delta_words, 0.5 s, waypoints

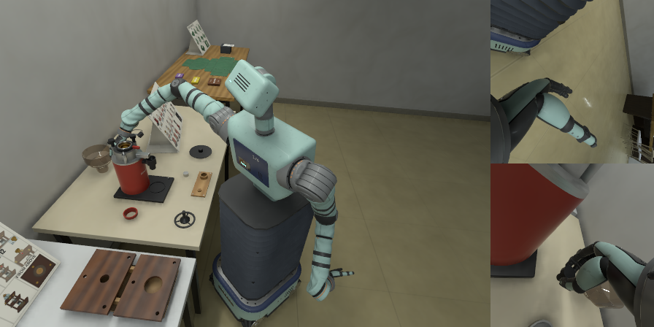R -578 810 1036, -1 100 0, -67 0 -74, 19, tips 12 23 104, 19 55 105, 3 54 105. L 496 1050 600, 97 -7 23, 8 -82 -57, 81, tips 13 10 103, 18 -89 104, 3 -90 105. Base. Camera 1633, 3 62 79, 100 -5 0

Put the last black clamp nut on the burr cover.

R right 48 up 125 away 3 tipnear 1 ccw 14 close 15t501516495i499490496m501494498 L right 0 tipaway 0 B500500500
